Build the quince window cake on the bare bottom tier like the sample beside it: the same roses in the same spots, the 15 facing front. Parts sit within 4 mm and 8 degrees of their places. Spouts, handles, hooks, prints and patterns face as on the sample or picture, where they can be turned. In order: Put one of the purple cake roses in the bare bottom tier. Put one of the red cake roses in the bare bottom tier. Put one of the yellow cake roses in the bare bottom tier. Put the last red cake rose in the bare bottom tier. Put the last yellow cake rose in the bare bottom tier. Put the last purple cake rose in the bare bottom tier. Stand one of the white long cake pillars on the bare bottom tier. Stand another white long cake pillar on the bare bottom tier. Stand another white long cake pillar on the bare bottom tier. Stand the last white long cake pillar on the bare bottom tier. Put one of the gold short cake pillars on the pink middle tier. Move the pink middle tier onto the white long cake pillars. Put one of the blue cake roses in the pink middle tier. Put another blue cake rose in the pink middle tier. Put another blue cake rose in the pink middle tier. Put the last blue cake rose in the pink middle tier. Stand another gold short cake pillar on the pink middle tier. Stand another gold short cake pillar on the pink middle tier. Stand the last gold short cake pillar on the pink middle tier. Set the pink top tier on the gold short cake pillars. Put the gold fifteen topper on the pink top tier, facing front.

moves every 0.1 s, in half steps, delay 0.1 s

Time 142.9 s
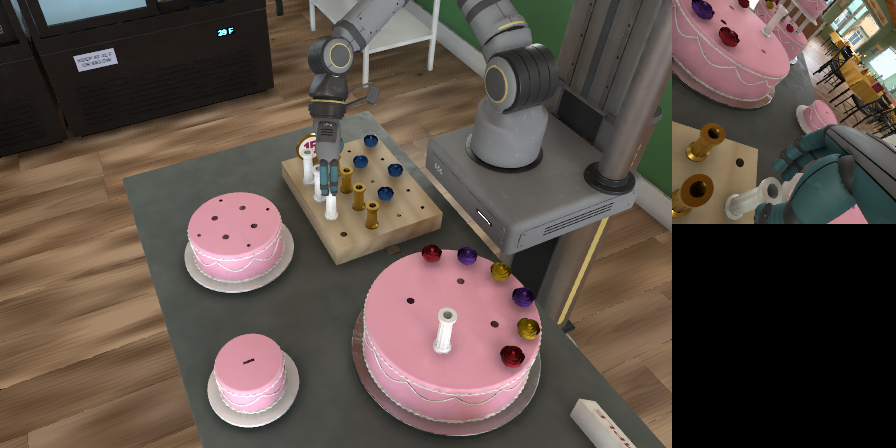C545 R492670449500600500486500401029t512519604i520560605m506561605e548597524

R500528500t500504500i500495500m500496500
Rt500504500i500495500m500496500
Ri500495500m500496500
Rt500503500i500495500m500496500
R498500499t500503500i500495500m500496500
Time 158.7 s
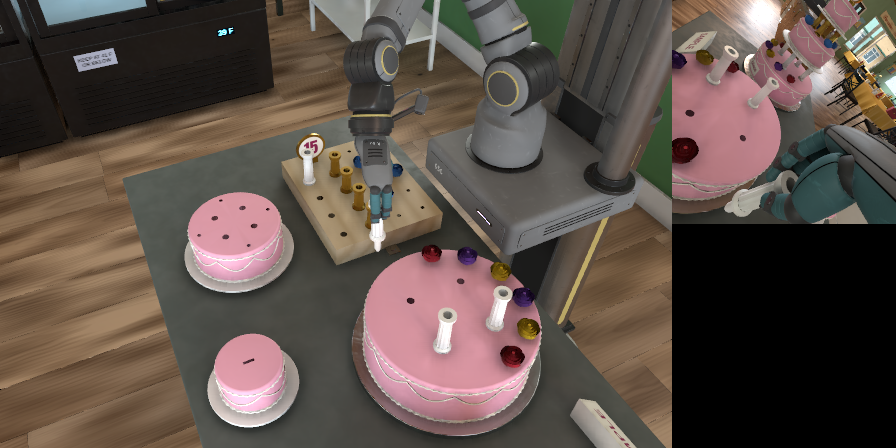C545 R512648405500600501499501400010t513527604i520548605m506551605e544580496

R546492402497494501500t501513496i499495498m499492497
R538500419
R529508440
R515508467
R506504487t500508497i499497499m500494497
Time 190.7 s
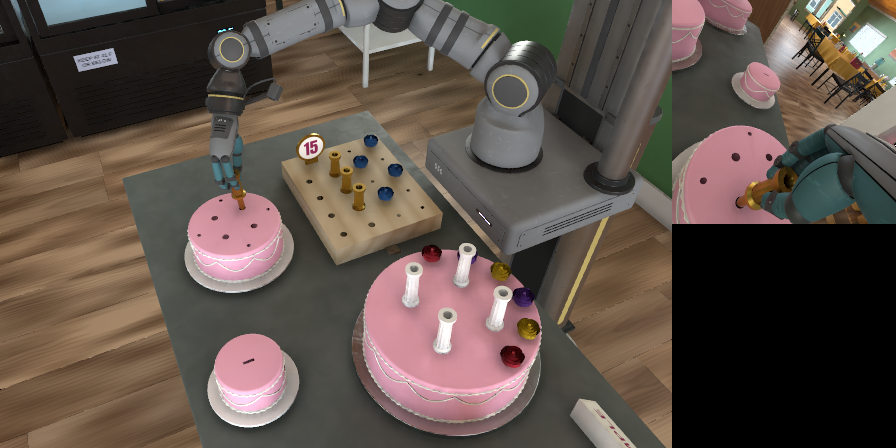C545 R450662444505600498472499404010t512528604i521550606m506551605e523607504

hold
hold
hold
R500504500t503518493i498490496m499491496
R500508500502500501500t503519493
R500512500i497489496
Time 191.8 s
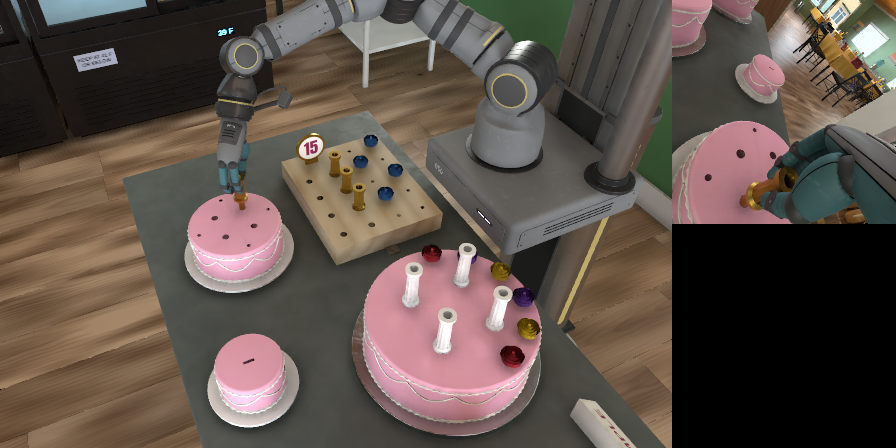C545 R451665444500600500472500404009t513528604i520550605m505550605e524606505

R500522500
R500522500
R499522502
R499520502
R500520500
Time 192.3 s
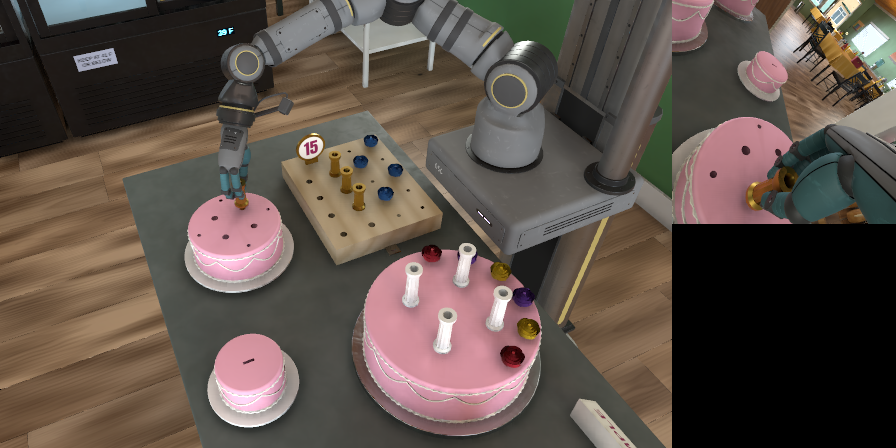C545 R451668444500600500472500404009t513528604i520550605m505550605e524607506

R500522500
R500522500
R500522500
R500520500
R498500499
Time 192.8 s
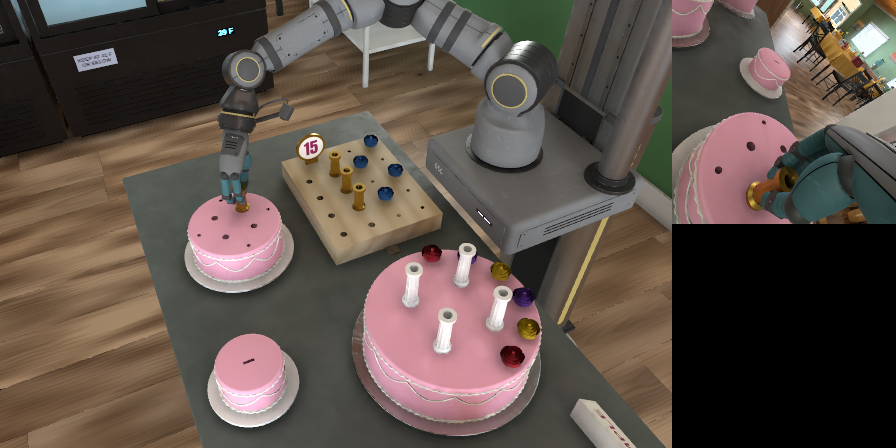C545 R451671444499600500472500404009t513528604i520550605m505550605e523608506

hold
hold
R500502500
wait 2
R500500504488500503500
R503498508473500506500
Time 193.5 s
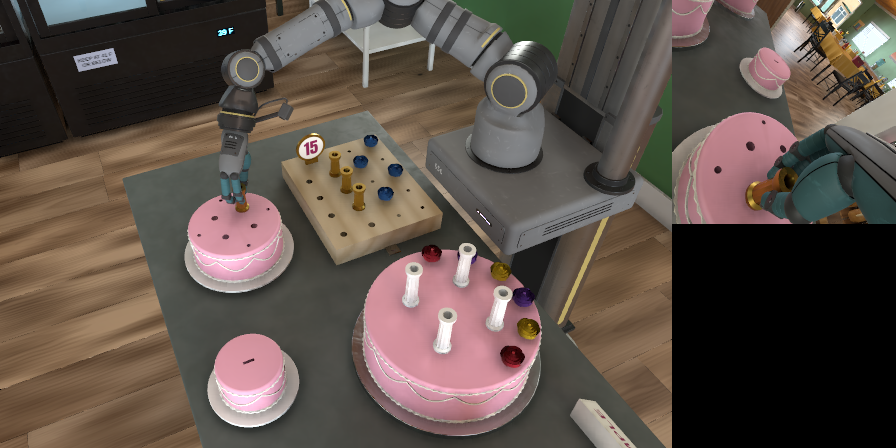C545 R451670444499600499472498404009t513528604i520550605m505550605e524609506

R503492512465500509500
R503484512465500509500
R500474509470500509500
R503466503475498507500
R514456493485492504500t501519493m500490495
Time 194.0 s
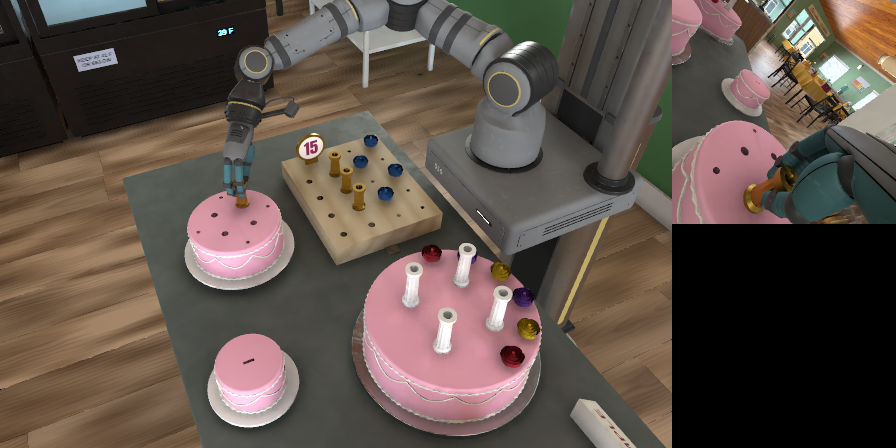C545 R451666445493597475473474407009t513528604i520551606m505550605e528616517

R526444481493486501500
R540430470498478499500
R548420460500470500500
R556414453500464500500
R559416452498460499500
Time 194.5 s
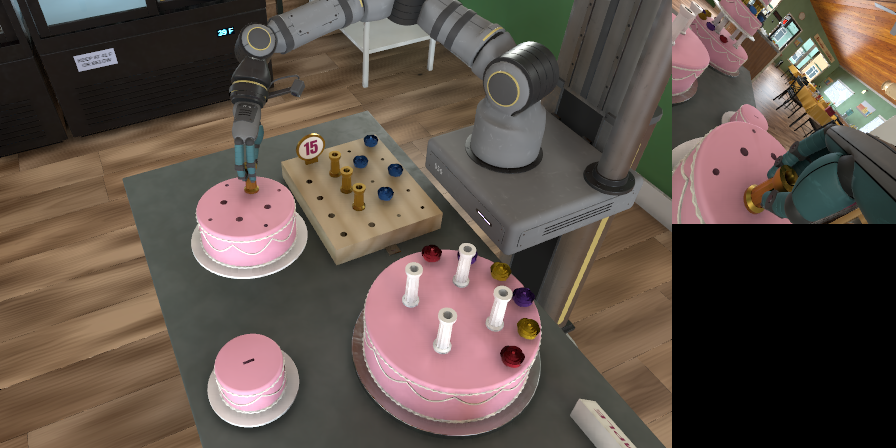C545 R460651438497596472491472405009t513528604i520551606m505550605e529611516

R559420452498460499500
R559426452498460499500
R559432452498460499500
R559438452498460499500
R559442450498458499500
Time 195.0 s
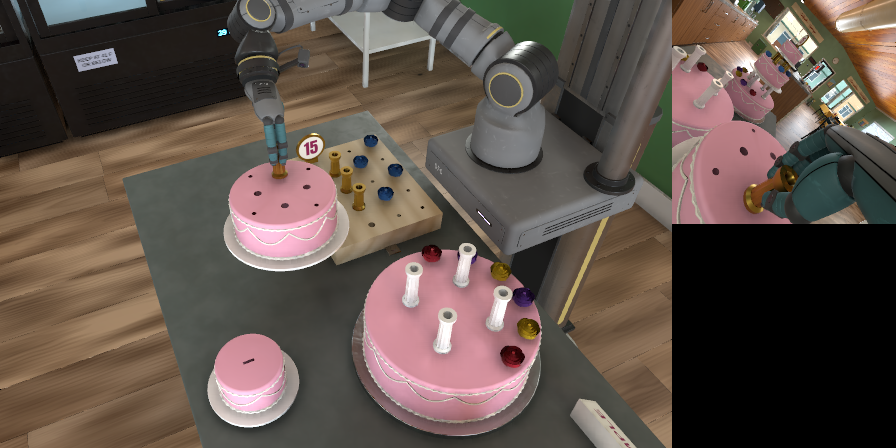C545 R474634427507596472521471407009t513528604i520551606m505551605e526607509

R559444450500458500500
R559448450500460500500
R562450449498460499500
R565456448498460499500
R566458446498460499500
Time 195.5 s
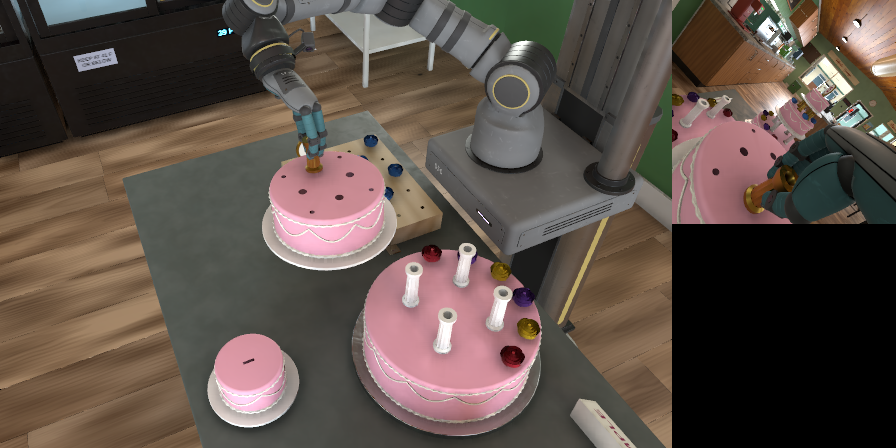C545 R488623415515596475550471418009t513528604i520551606m505551605e522604498

R567462442500460500500
R571468439501460498500
R573474438499460497500t502518494
R579480436498460499500
R582488434498460499500
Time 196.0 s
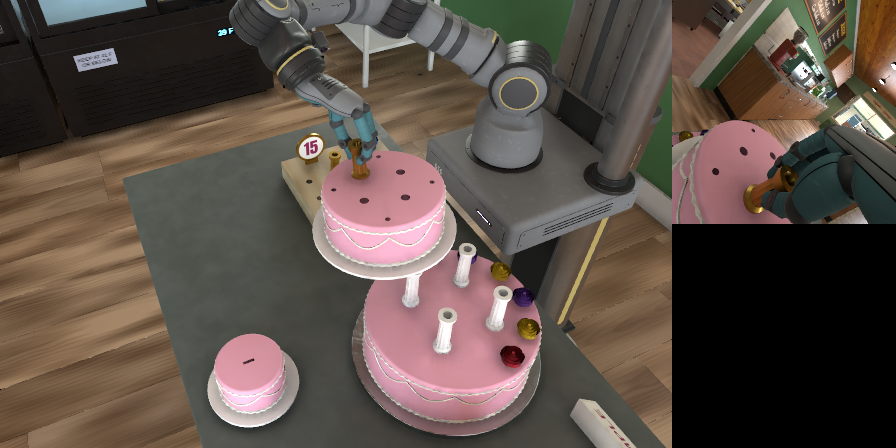C545 R505616401522596481573471438009t513528604i520551606m505550605e519603482

R585496431500460500500
R583510432498464499500
R579520436498468499500
R563530451499474497500
R544530465501482498500
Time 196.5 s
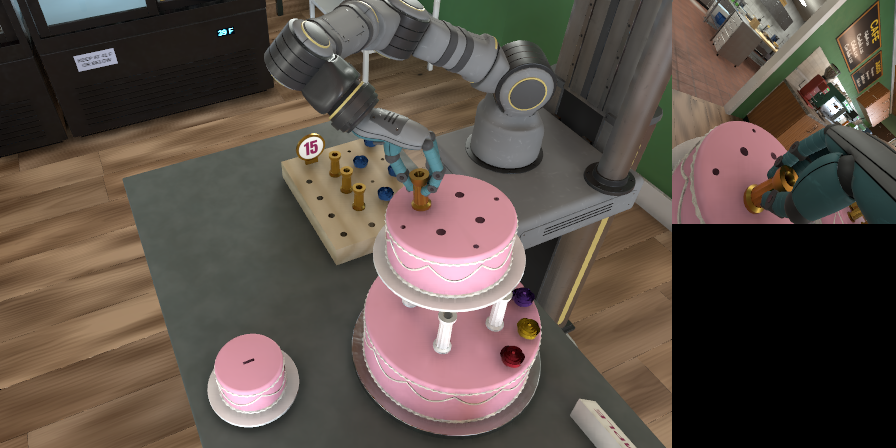C545 R523619386527596488587471461009t513528604i520551606m505550605e519605467

R523520482498490499500
R510508493498496499500
R502500501
hold
hold
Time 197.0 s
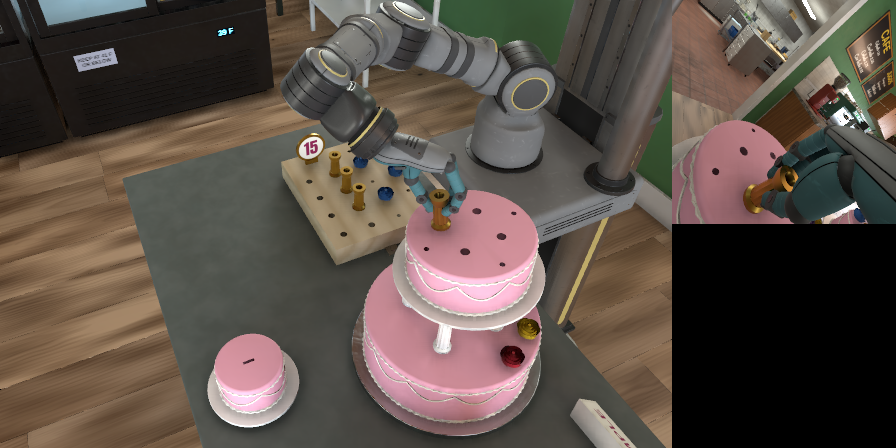C545 R526622384527596489589471465009t513528604i520551606m505550605e519606464

hold
hold
R500496504
hold
hold
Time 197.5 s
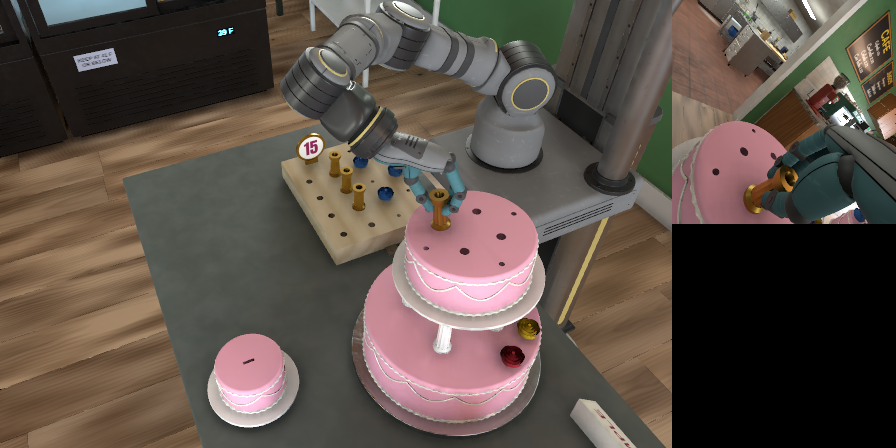C545 R526622384527596489589471465009t513528604i520551606m505550605e519606465

hold
hold
hold
R500504500503500508500
R499508497507500514500
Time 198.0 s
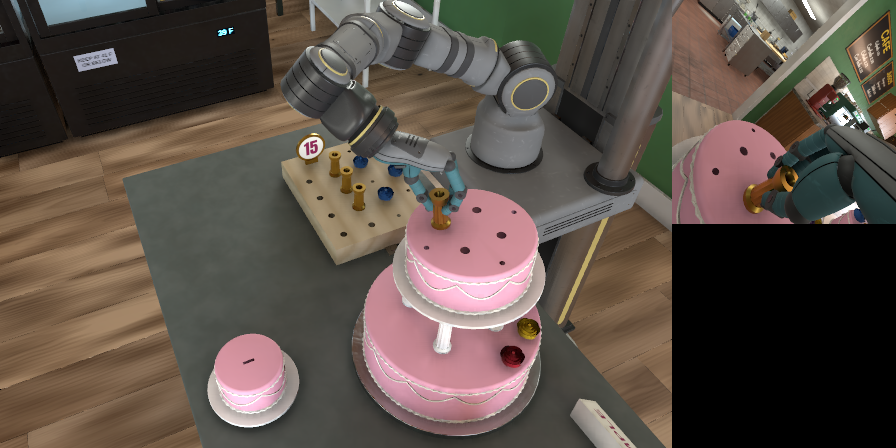C545 R526622384526596490589472465009t513528604i520551606m505550605e519606465

R501510498507500514500
R500510500
R499512502
R498514504t503518493m499489494
R499518502
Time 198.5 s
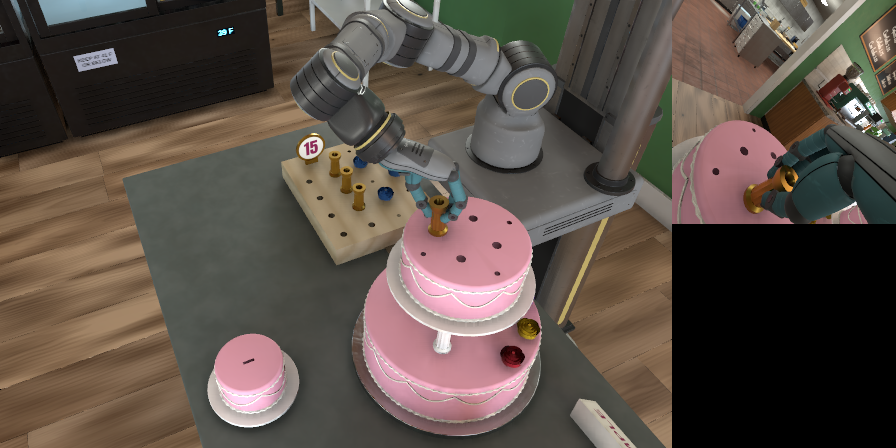C545 R526626384520598493591479464009t513528604i520551606m505550605e519605464

R499518502
R499512502
R499504502
hold
hold
R502502501502500505500
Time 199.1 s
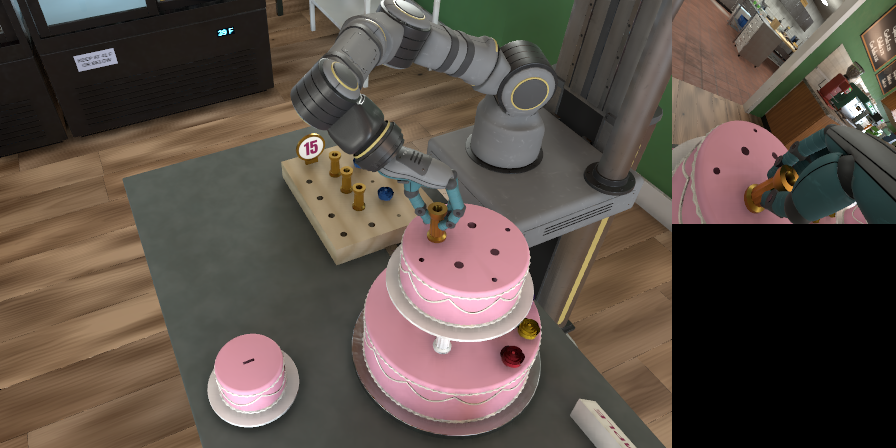C545 R526628384520598493591479464009t513529604i520551606m504550605e519606465

R504502500506498516500
R510502498508496526500
R512504497510496531500
R510506498508498526500
R504510500
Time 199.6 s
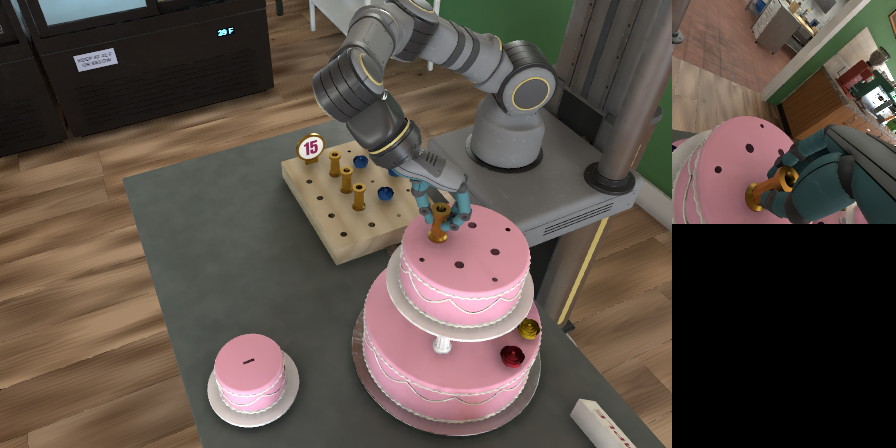C545 R528628384503600499594497465009t514528604i520550606m504549604e522601463

R500516500502500505500
R500518500
R498498499500500500500t501519493m501491496
Rt501520493m501493498
hold
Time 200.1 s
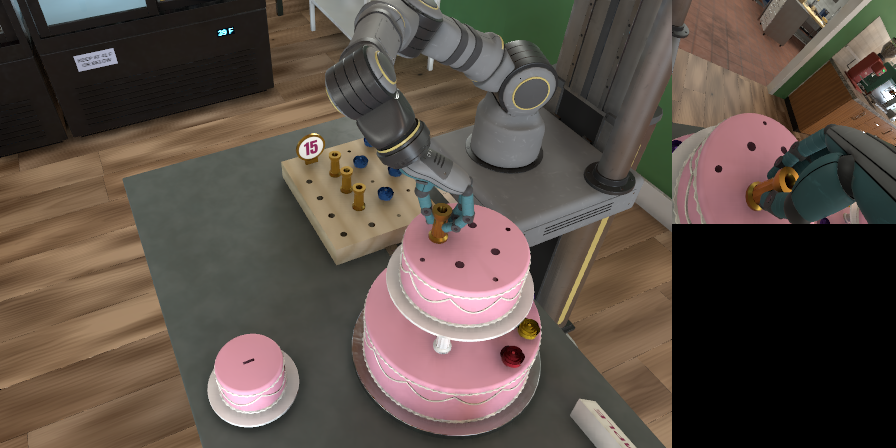C545 R528629383501600499594499465009t514527604i520550605m505549604e522600463

hold
R499500502m499491496
hold
R499498502
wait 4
R500500500t501510497i499495498m500495498
Rt500501500i500499500m500499500
Rt500499500i500501500m500501500
Rt500499500i500502500m500502500
Rt500499500i500502500m500503500
Rt500498500i500503500m500503500
Rt500495499i500505499m500505500
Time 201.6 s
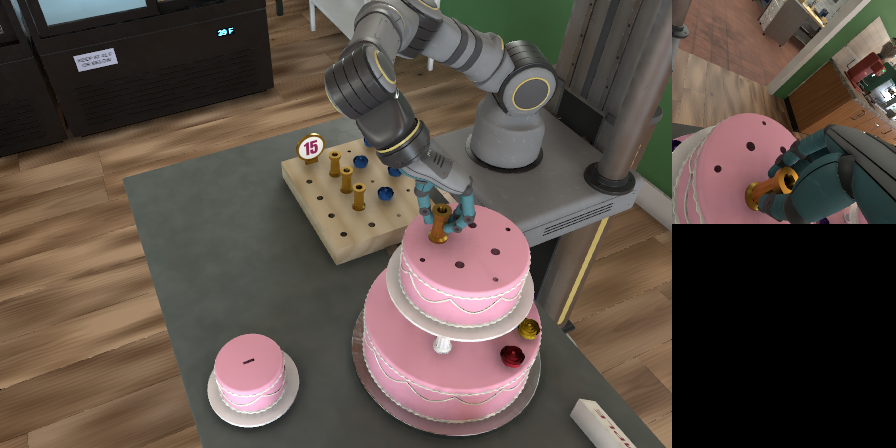C545 R528629383501600499594499465015t513525605i520553606m504552605e522600463

Rm501504500
Rt500498500i500503500m501503500
hold
hold
R499498502501500503500m500501500e492514494
Re487524494
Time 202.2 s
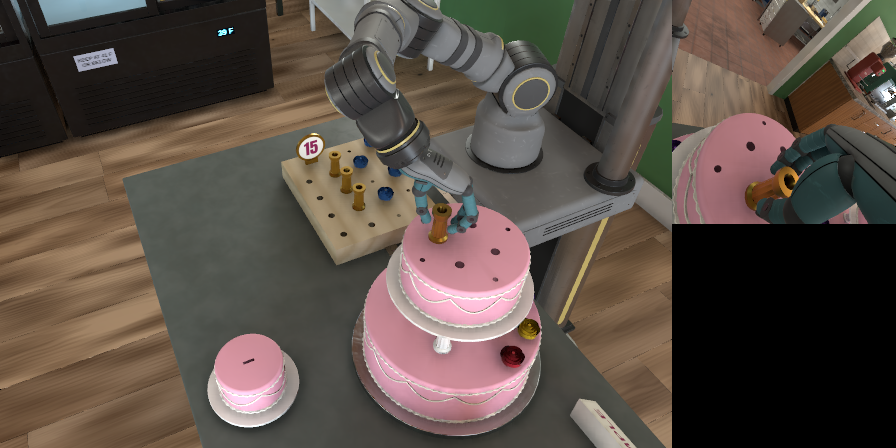C545 R528629383501600499594499465023t513521605i520557605m505557605e522601463

R499492502t499495500i500505500m500506500
R499484502502500501500
R499470502e523466493
R500460504t500499500i500499500m500499500e532452497
R505460518499502502500t500496500i500503500m500503500
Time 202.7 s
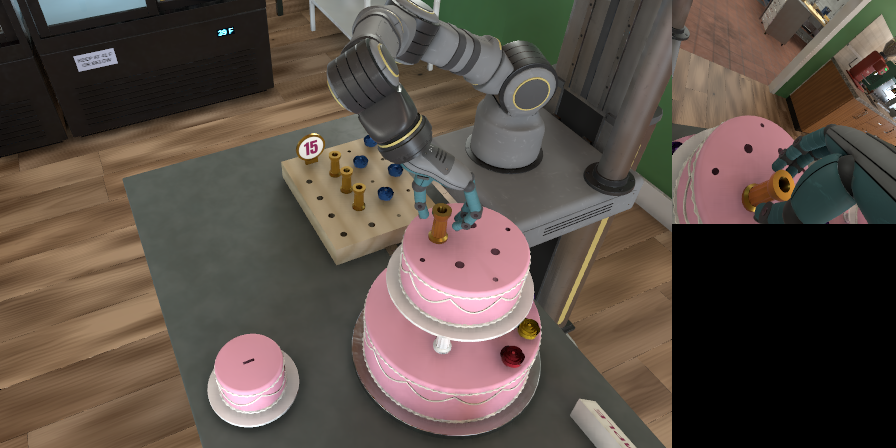C545 R528625383500600501594501465032t512517605i520562606m505562605e524598462

R511470535500506500500t500497500
R514492563500512500500
R517516591500516500500
R516536608500522500500
R511548612500524500500
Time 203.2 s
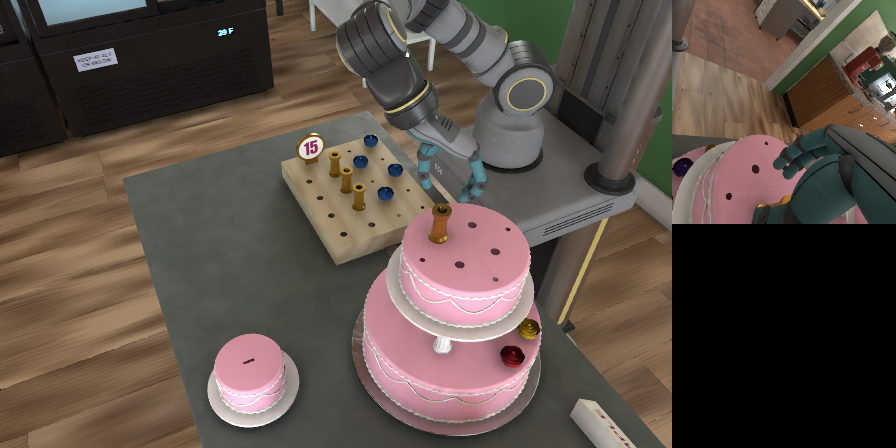C545 R531623396499600500591501458038t512514605i520565606m505565605e526592481

R505556612501526498500
R500562609501528498500
R494566607501530498500
R489570603500530500500
R484574600502530501500
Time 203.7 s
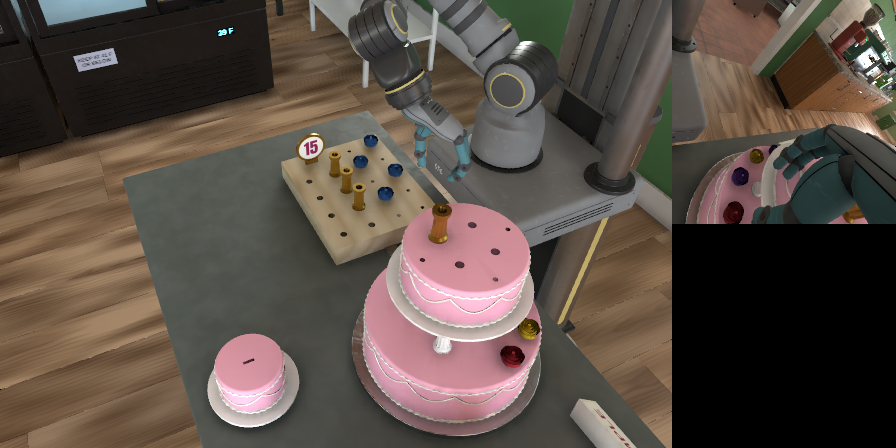C545 R532636421499600500579501439038t512514605i520565606m505565605e536594510

R479576596502530501500
R476578594500530500500e561536580
R473580591500528500500e561538571
R470582587500528500500
R467584584502526501500
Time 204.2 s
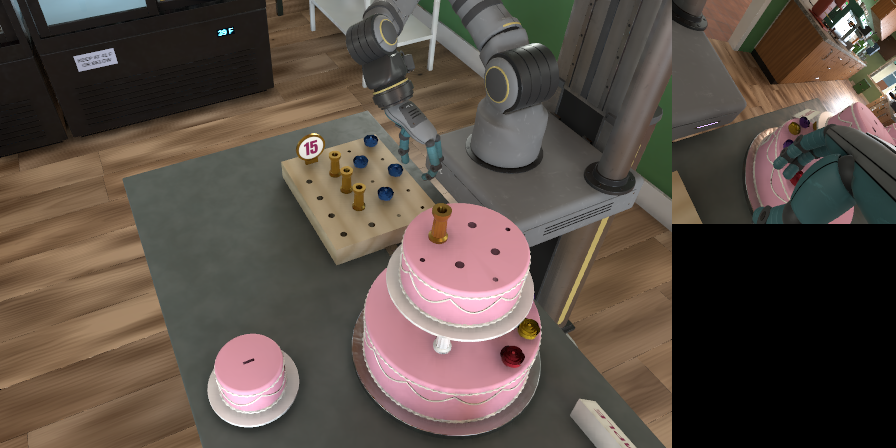C545 R527655443499600500562501422038t512514605i520565606m505565605e550602529

R465586579503524499500
R462586571502522501500
R468576558502518501500
R472564542502514501500
R482542525500508500500
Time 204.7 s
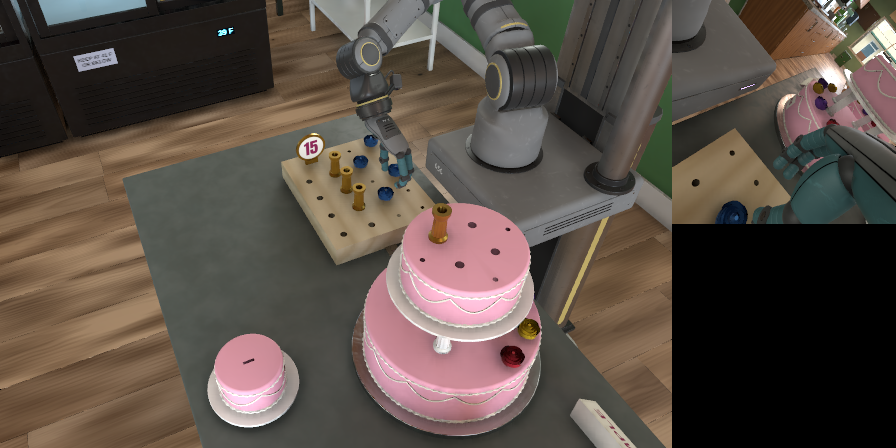C545 R519674459499600500548501412038t512514605i520565606m505565605e557607534

R491520511500504500500
hold
hold
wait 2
R499500497
hold
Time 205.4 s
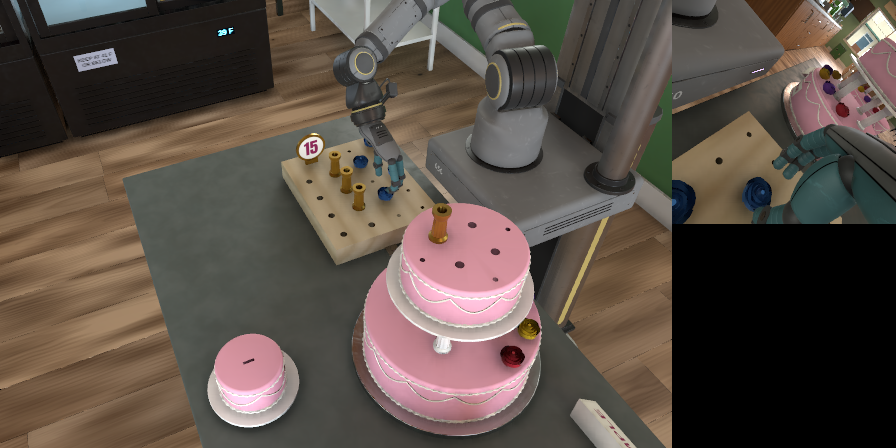C545 R518677461499600501545501411038t512514605i520565606m505565605e558608535

R499500497
R499500497
hold
hold
R501516498
R501530498499502497500t500504500i500497500m500498500
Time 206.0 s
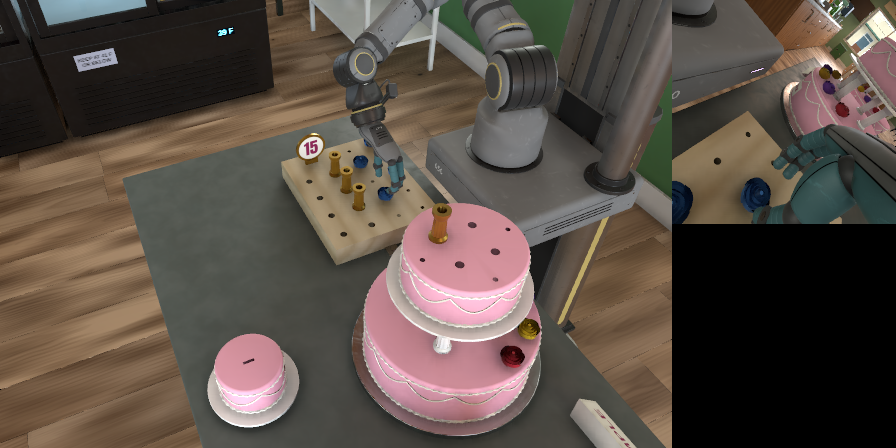C545 R518678461499600501545501411038t512514605i520565606m505565605e557608535

R501538498t500506500i500494500m500495500
R501534498t500506500
R500522500t500506500i500494500m500495500
Rt500505500i500494500m500495500
Rt500500499i500499500
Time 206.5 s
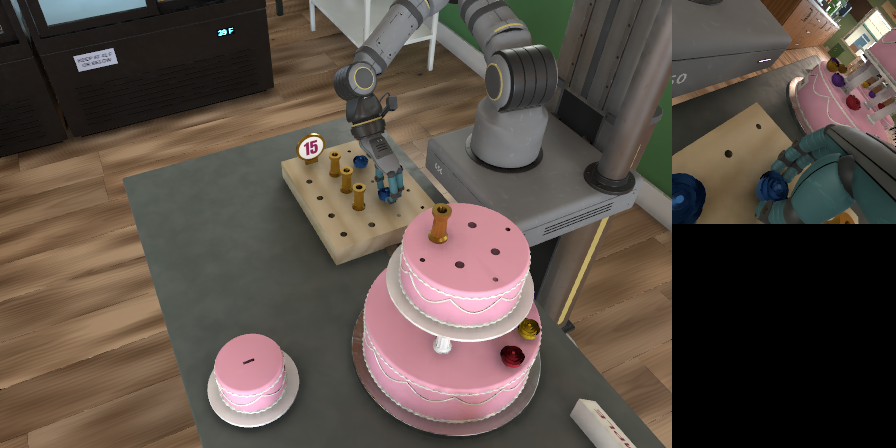C545 R518685461500600500545500410026t512520605i520558606m505559605e555610535

Rt501503499i500497499m500499500
Rt501510498i499495499m500498499
Rt501515496i499493498m500496498
R500488500t501516496i499493498m500495498
R500476500i499492498m500494498
R498460499
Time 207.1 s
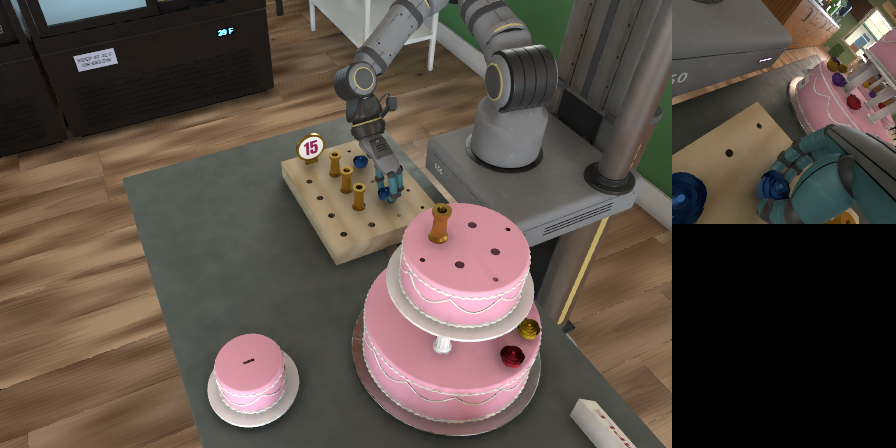C545 R518684461500600500545500410024t512522604i520558605m505559605e556610535

R500446496
R508430488e518484499
R518420475e517480497
R528412458e512476492
R534410443
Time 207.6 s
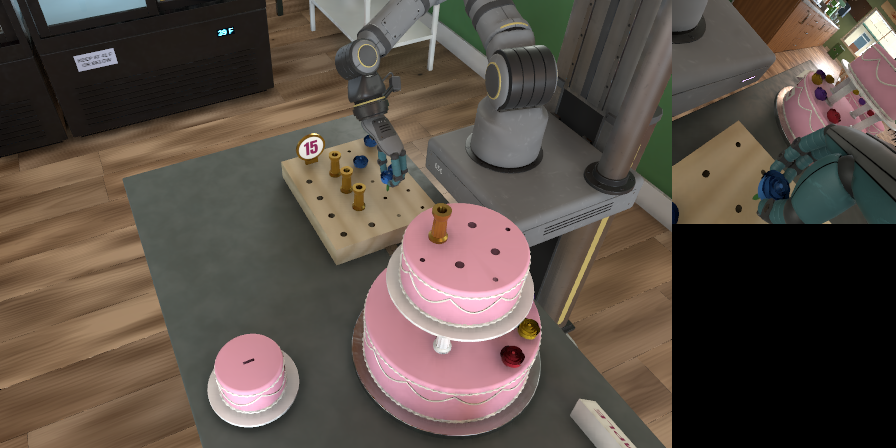C545 R520669458500600500544500410024t512522604i521558605m505559605e559605534

R540412430
R542416425
R541420418
R541422413
R538426410
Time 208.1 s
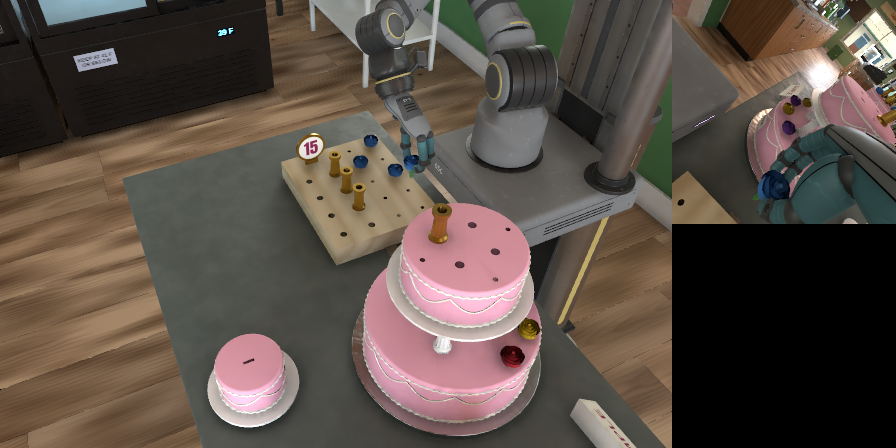C545 R529649441500600501544501410024t512522604i521558605m505559605e556596527

R537430407
R534434404e466458439
R531436400e467458431
R529440399e471456423
R528444398
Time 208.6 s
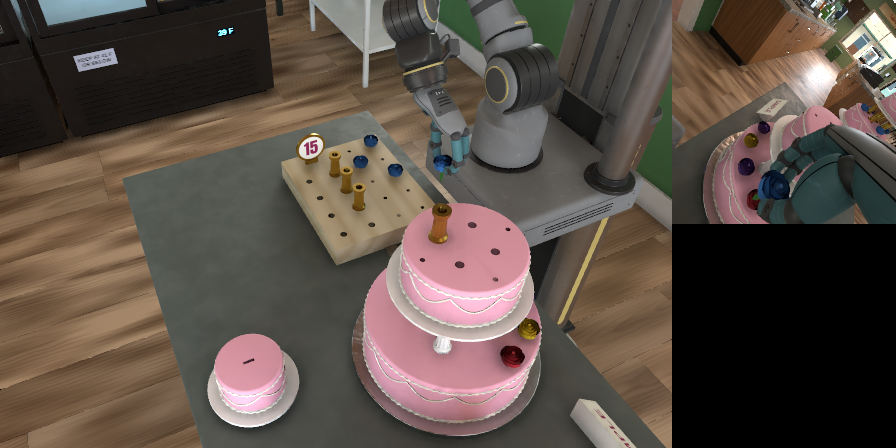C545 R537634419500600501545501410024t512522604i521558605m505559605e549586512

R525448395
R522452392
R517456387t502514497
R514460386e502472392
R510468384e501482389
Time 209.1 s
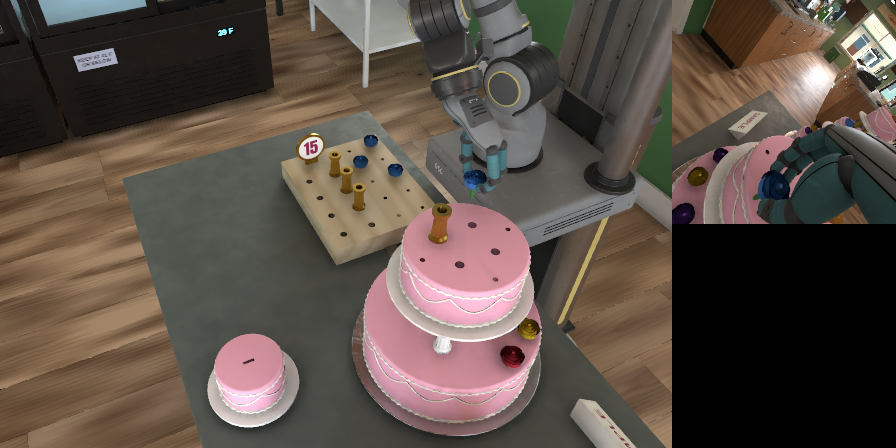C545 R542622394501600501545501411023t512522604i521558605m505559605e548576489

R506476382e492496389
R501492384
R495508393
R494530419
R492540448e450542456
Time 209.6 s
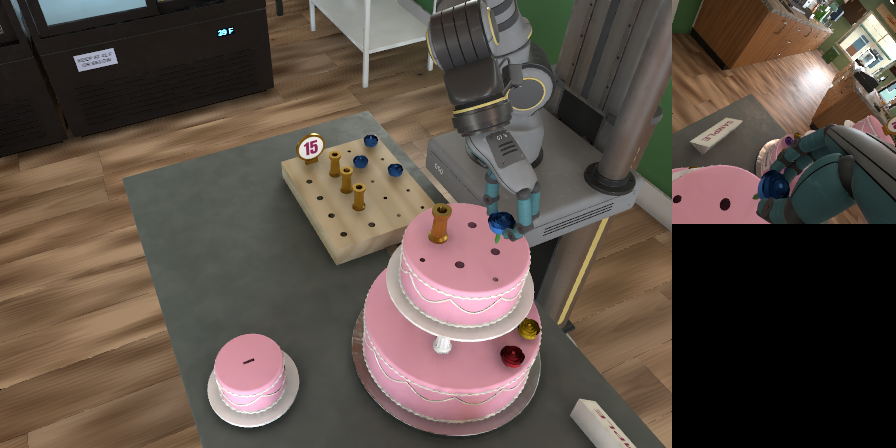C545 R544619368501600501545500411023t513522605i521558605m505559605e543579466

R493532477e455536482
R494516493t502511497m500495498e471522496
Rt502509498i499493499m500496499
hold
R497500501t501510498
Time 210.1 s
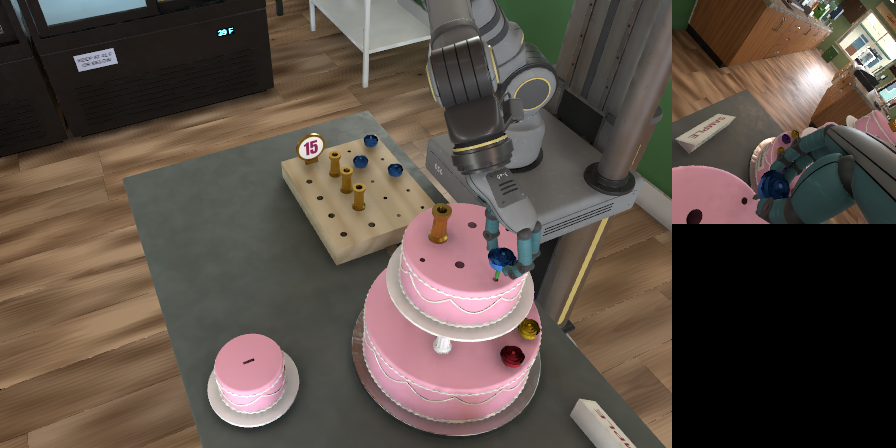C545 R543624364500600500545500410024t513521605i521558606m505558605e538583463

R497500501t501512497i498493498m500495498
R498502504t501513496i498492497m500494498
R500506509499500502500t501514496
R500510509i499492498
R501512507
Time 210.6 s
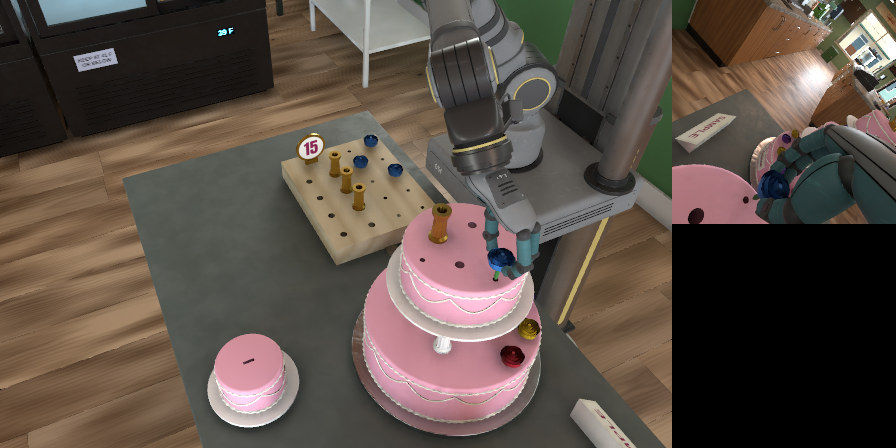C545 R543625364500600500544500410024t513521604i520557605m505558605e538583465

R499512502
R499512502
R499512502
R499512502
R499514502
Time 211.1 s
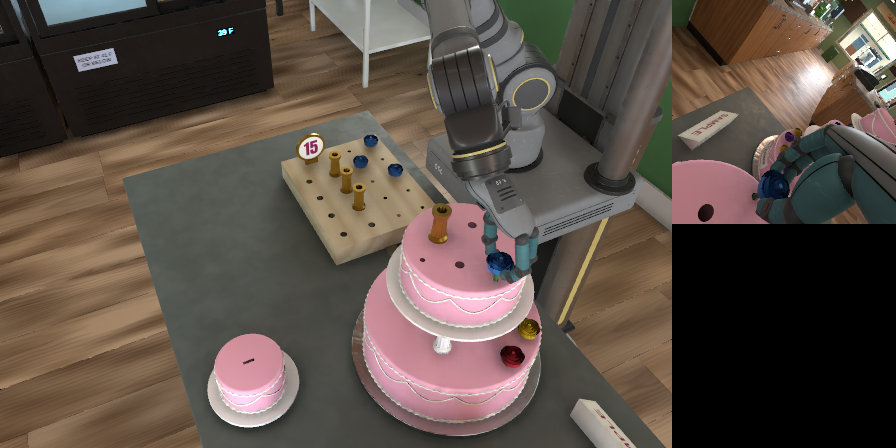C545 R543628365499600500545500410023t513521604i520557605m505558605e537583465

R497514501t500515496i499491498m500494498
R497516501t500517495i498490497m500493497
R497516501t501519494i498489497m500492497
R497516501
R497516501
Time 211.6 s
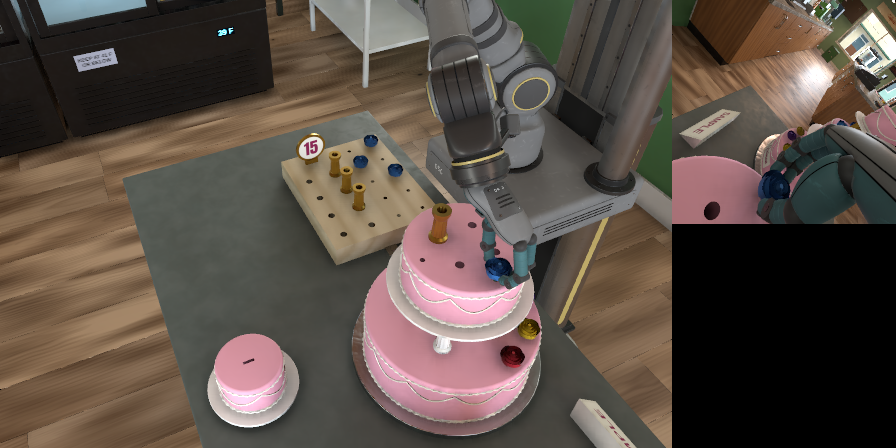C545 R543631365500600500545500410023t513522604i520557605m505558604e537584465

R497516501
R497516501
R497512501
R497498501
R497498501
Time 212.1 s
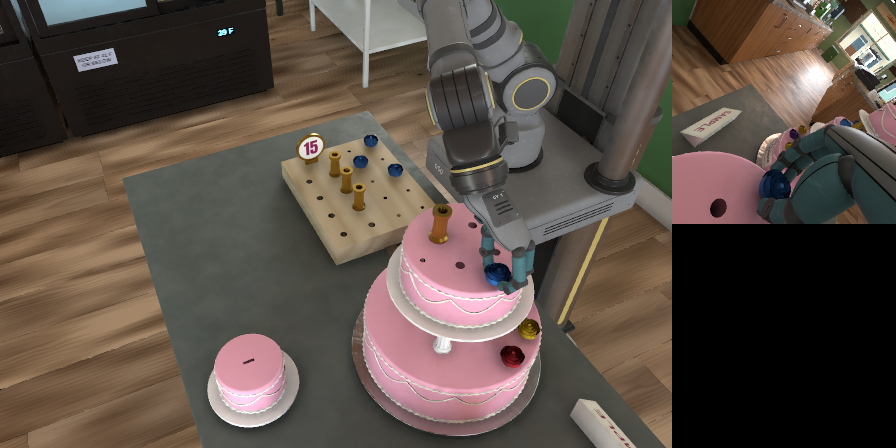C545 R543633365500600499545500410022t513522604i520557605m505558604e536584465

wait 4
Rt501513497i499492498m500495499
Rt500504500i500498500m500498500
Rt500499500i500501500m500501500
Rt500499500i500501500m500501500
Rt500499500i500502500m500502500
Rt500498500i500502500m500502500
Ri499503500m500503500
Rm500501500
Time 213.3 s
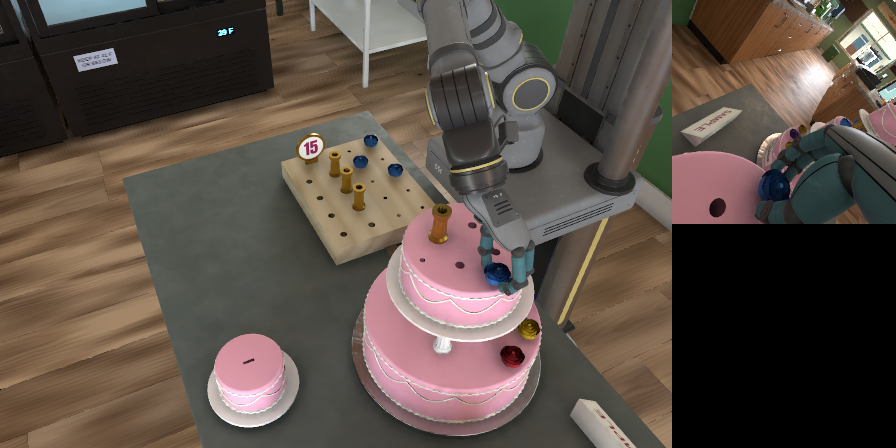C545 R543633365499600500544500410030t512518605i520561606m505562605e536584465

Rt500498500
hold
R497494501t500497500i500502500m500502500
R497480501501500498500t500496500i500503500m500503501
R498464504t500497500
R496452518m500502500
R494450539500502500500
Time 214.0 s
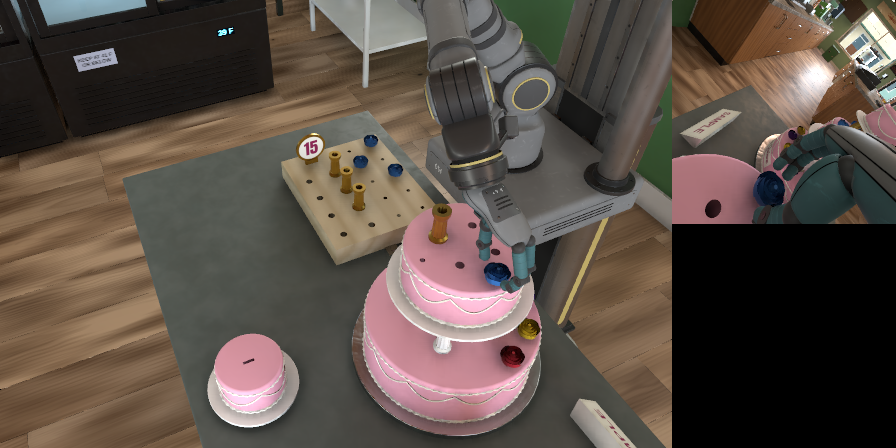C545 R543629365500600500544500410037t512514605i520565606m505564606e537583466

R486460570500504500500
R481474597500506500500
R479494616500508500500
R479508622501508498500
R479520622503508499500
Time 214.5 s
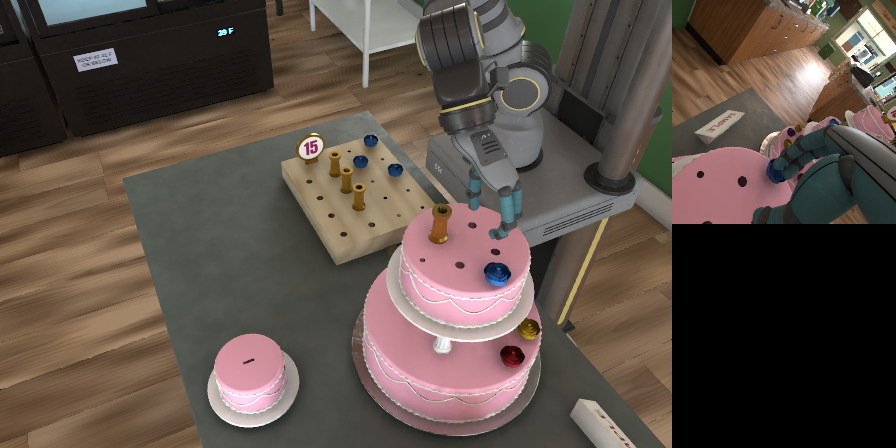C545 R540623384500600500541500409038t512514605i520565606m505565605e542579486

R477526621503508499500
R478532619500510500500e517534615
R478536619500510500500e520544612
R479540617501510498500e529550607
R479544616503510499500e539552598
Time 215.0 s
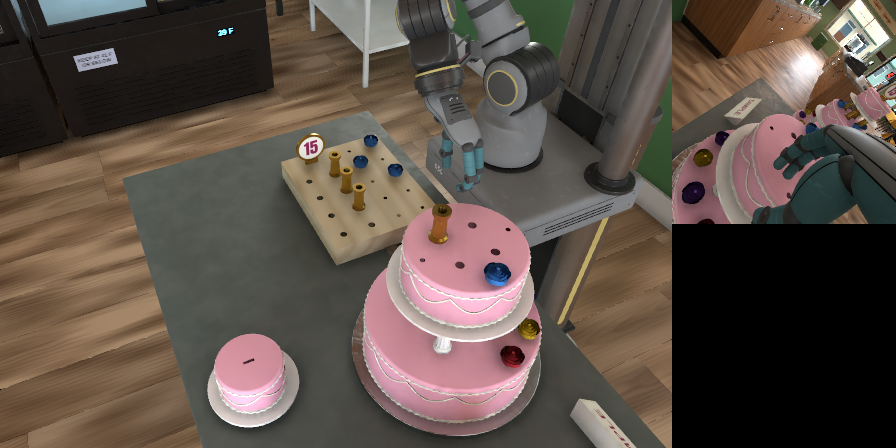C545 R535629411500600499534500406038t512514605i520565606m505565605e547587512

R480548614503510499500
R478552613502510501500
R479554611500510500500
R480558609500510500500
R482560606501510498500e571560558
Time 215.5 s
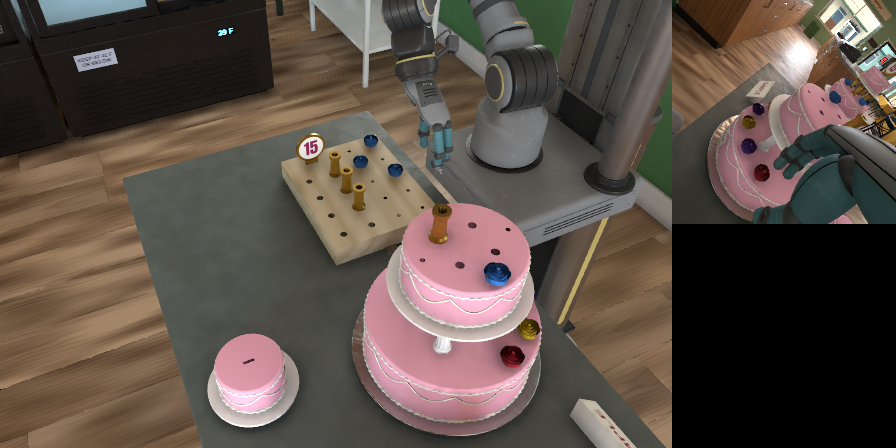C545 R531641437500600499526499403038t512514605i520565606m505565605e561600531

R481564603503510499500e575552544
R481568601503510499500e582532528
R482572599502508501500e587508510
R483574597502508501500e577498499
R483578593502508501500
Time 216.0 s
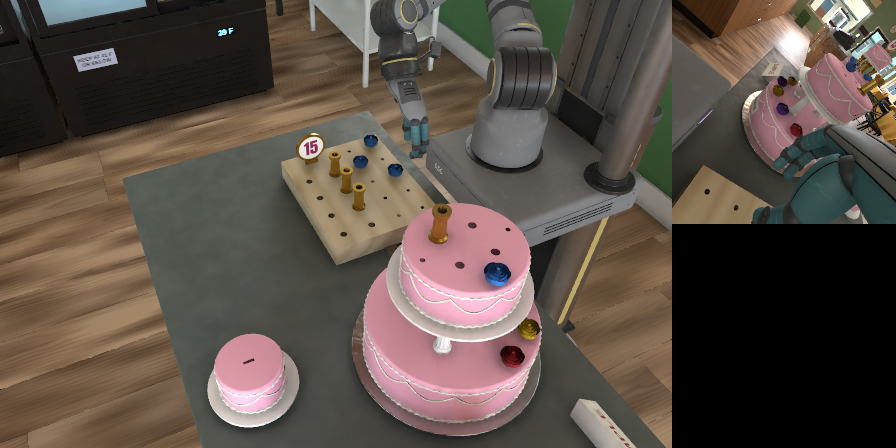C545 R527656461500600499518499402038t512514605i520565606m505565605e580607537

R482582584503508499500e540500498
R485584572503508499500e522494495
R490576552e508494497
R493560532502504501500
R496536514
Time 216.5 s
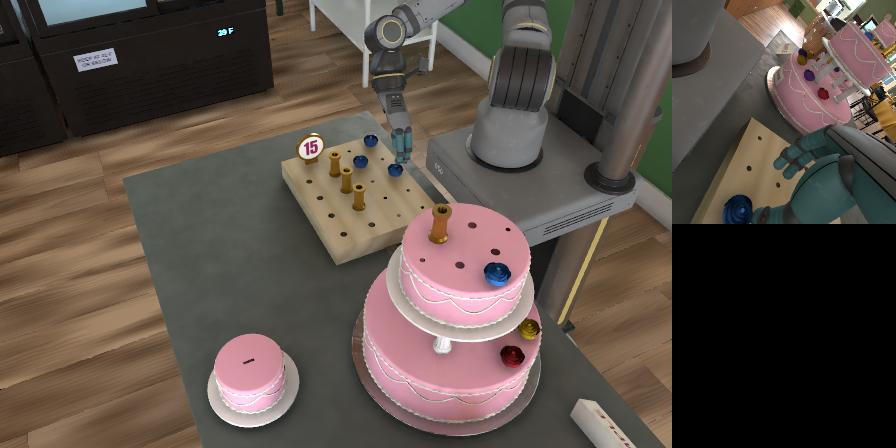C545 R525675477501600500513500401038t512514605i520565606m505565605e585608537

hold
hold
hold
R498514499
R499528497t500504500i500497500m500498500
